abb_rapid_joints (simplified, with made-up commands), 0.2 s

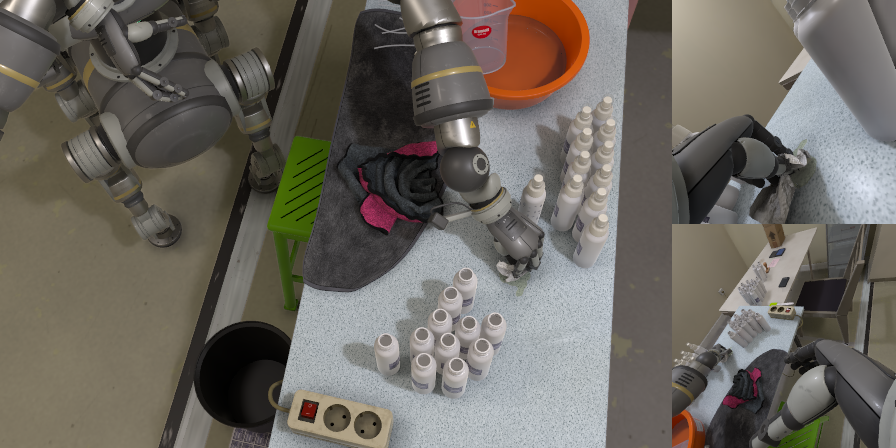R joints 154 26 -50 135 -91 104 -12, 544 33 348, 17 82 -55, 76 -46 -46, 81, tips 13 -10 103, 18 89 104, 3 90 105, -11 90 102, -24 88 86. L joints -30 139 50 67 57 -32 73, 943 356 13, 21 7 -98, -94 -25 -22, 0, tips 11 -39 105, 20 -42 106, 2 -41 106, -11 -38 102, -23 -40 92. Torso joints 34. Camera 1288 -39 1234, -42 14 -90, 48 87 -9
T_ROB_R: MoveAbsJ [153.7,26.0,-50.0,134.7,-91.4,103.8,-11.6], v10, fine, tool0;
T_ROB_R: g_MoveTo 80.6;
T_ROB_R: Set_thumb [12.5,-10.4,103.3];
T_ROB_R: Set_index [17.8,89.0,104.3];
T_ROB_R: Set_middle [3.3,89.6,105.3];
T_ROB_R: Set_ring [-10.6,89.9,102.2];
T_ROB_R: Set_little [-23.7,87.8,85.8];
T_ROB_L: MoveAbsJ [-30.5,139.4,50.4,67.0,57.2,-31.7,73.3], v10, fine, tool0;
T_ROB_L: g_MoveTo 0.0;
T_ROB_L: Set_thumb [11.5,-39.5,104.5];
T_ROB_L: Set_index [19.6,-41.9,105.5];
T_ROB_L: Set_middle [1.5,-40.8,105.7];
T_ROB_L: Set_ring [-10.9,-38.5,102.5];
T_ROB_L: Set_little [-23.2,-40.1,92.1];
Set_torso [34.1];

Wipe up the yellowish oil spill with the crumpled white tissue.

T_ROB_R: MoveAbsJ [153.7,26.0,-50.0,134.6,-91.5,103.8,-11.6], v10, fine, tool0;
T_ROB_L: MoveAbsJ [-31.8,142.0,50.5,62.5,60.8,-30.5,70.3], v100, fine, tool0;
T_ROB_L: Set_thumb [15.3,-62.2,94.0];
T_ROB_L: Set_index [15.5,-26.8,98.4];
T_ROB_L: Set_middle [3.8,-33.3,102.0];
T_ROB_L: Set_ring [-10.9,-38.9,102.1];
T_ROB_L: Set_little [-23.1,-40.1,92.1];
